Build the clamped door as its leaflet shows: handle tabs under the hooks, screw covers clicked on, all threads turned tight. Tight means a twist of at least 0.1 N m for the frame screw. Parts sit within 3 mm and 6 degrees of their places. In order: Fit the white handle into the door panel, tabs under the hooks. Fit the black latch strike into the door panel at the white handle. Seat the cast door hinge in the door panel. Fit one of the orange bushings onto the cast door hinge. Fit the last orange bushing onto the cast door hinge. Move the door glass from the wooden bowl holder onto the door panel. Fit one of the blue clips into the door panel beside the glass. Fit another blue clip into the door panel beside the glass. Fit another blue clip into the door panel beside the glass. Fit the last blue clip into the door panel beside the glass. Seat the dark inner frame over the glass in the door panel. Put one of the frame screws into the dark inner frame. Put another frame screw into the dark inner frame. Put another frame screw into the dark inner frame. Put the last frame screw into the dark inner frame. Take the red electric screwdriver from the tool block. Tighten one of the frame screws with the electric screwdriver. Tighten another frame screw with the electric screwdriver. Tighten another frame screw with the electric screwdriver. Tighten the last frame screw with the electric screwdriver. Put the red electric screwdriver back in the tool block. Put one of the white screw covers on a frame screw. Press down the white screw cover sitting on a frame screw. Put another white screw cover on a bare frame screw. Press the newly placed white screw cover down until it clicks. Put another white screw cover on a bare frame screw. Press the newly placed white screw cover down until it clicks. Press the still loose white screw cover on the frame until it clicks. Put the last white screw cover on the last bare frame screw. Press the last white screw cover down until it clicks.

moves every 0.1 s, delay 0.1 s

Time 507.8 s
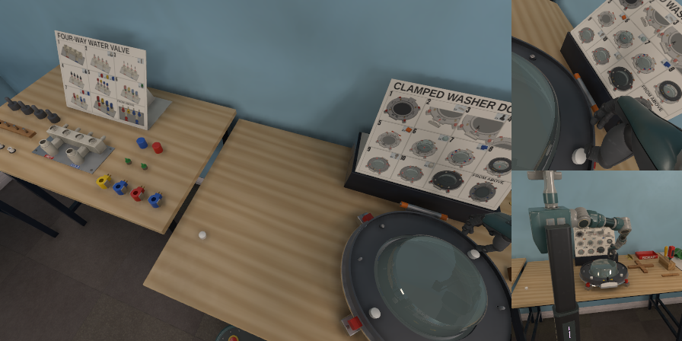C555 R648672310500600500482500598032t515523624i523570626m507570625r490540566l479539559e620574231

hold
hold
R502503497
R504508494
R503510495
R500508497
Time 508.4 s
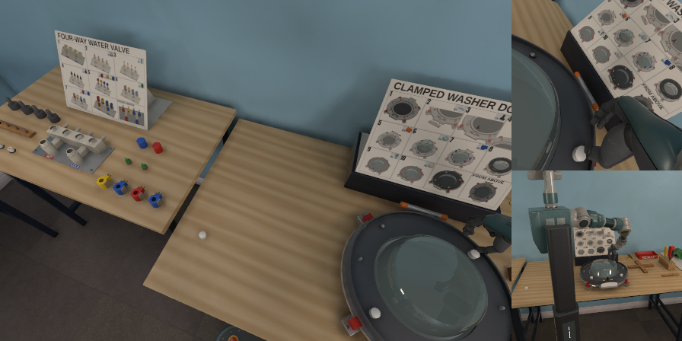C555 R649674309500600500482500598032t515523624i523570626m507570625r490540566l479539559e619576231

R498504499
hold
hold
R499500499
R499504499t499501500
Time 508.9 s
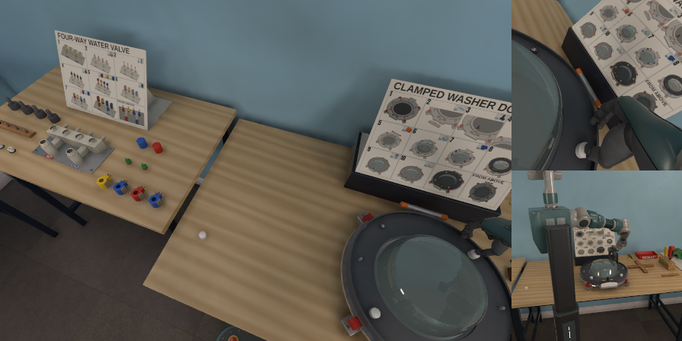C555 R649676308500600500482500598032t515523624i523570626m507570625r490540566l479539559e619578232

R498508499
R498512499
R498514500
R498515500
Rt498500501
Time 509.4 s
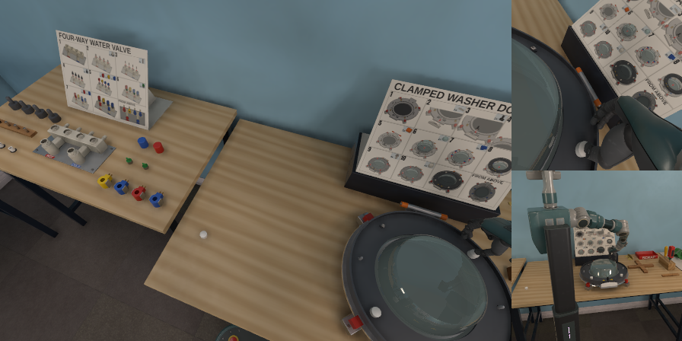C555 R651677309500600500482500598031t516524624i523570626m507570625r490540566l479539559e620580235

R497515500t497500501
hold
R496516500t495499502
hold
Rt494499502
Rt494499501
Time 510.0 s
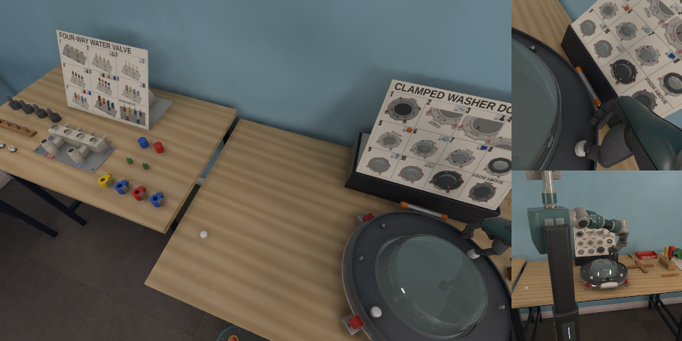C555 R652677310500600499483501598030t517525624i523570626m507570625r490540566l479539559e620580235

R500501502500500500500
R495499501501498500500t493499500
R489495501504497500500t494496500i500501500m500501500
R475482499503496500500t501496499i500503500m500503500
R466469500502496499500t504496499
